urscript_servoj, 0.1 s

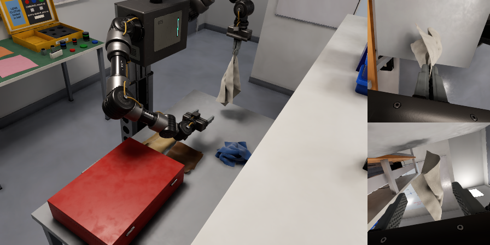R joints 59 46 -101 93 0 41 -129, 464 -102 131, -5 99 -13, -100 -5 0, 80. L joints 136 18 -118 113 -61 35 -86, 460 134 391, 0 -2 -100, -100 0 0, 3. Torso joints 795. Base. Camera 1027 -1113 941, -45 66 -60, 80 60 7
servoj([1.0259, 0.8010, -1.7643, 1.6291, -0.0021, 0.7108, -2.2549]) # right
rq_move(71) # right
servoj([2.3668, 0.3128, -2.0571, 1.9676, -1.0614, 0.6126, -1.5079]) # left
rq_move(248) # left
set_torso([0.795])
set_base([0.000, 0.000, 0.0000])

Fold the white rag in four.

servoj([1.0124, 0.7830, -1.7551, 1.6182, 0.0110, 0.7133, -2.2522]) # right
servoj([2.3752, 0.3134, -2.0680, 1.9680, -1.0528, 0.6193, -1.6674]) # left
rq_move(255) # left
set_base([0.000, 0.000, 0.0001])
